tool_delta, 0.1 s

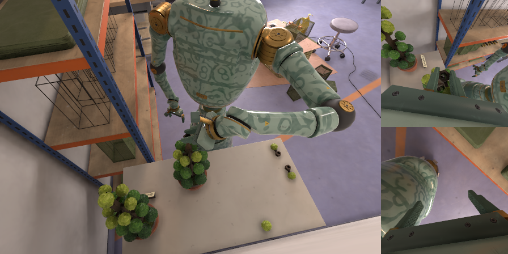R -169 1215 897, 1 100 0, -87 1 50, 110. L -40 554 333, -69 69 23, 32 0 95, 24. Base. Camera 1715, -4 83 55, 100 5 0

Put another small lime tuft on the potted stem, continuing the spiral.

R500500500 L487500513500500500492
